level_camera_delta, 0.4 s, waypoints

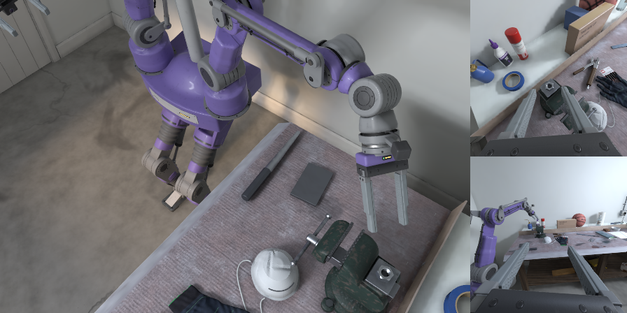R -493 591 849, 74 11 -66, -67 14 -73, 80. L 281 695 367, 16 74 -65, -97 0 -24, 52. Camera 956, 0 80 60, 100 1 0

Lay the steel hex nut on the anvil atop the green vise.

R500500500 L499491506
